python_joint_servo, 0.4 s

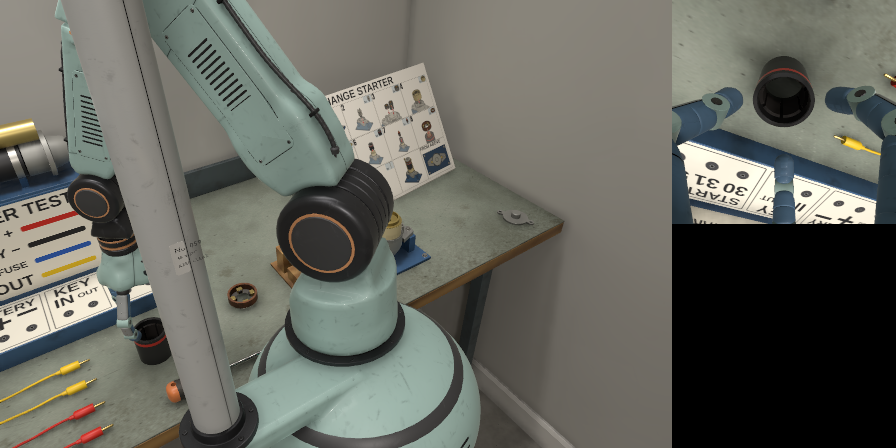R joints -37 27 134 -13 15 -35, 262 213 98, 0 0 -100, 8 100 0, 71, tips 0 -44 146, 38 22 146, -38 22 147. Torso joints 305. Base. Camera -446 292 744, 67 -45 -59, -56 -83 -1
arm.servo_j([-0.654, 0.463, 2.345, -0.234, 0.259, -0.613])
arm.gripper.move(0.071)
arm.move_thumb(0.000, -0.044, 0.146)
arm.move_index(0.038, 0.022, 0.146)
arm.move_middle(-0.038, 0.022, 0.147)
torso.move(0.305)
base.move(0.000, 0.000, 0.000)

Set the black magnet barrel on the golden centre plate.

arm.servo_j([-0.649, 0.559, 2.343, -0.351, 0.170, -0.498])
arm.gripper.move(0.072)
arm.move_middle(-0.038, 0.023, 0.147)
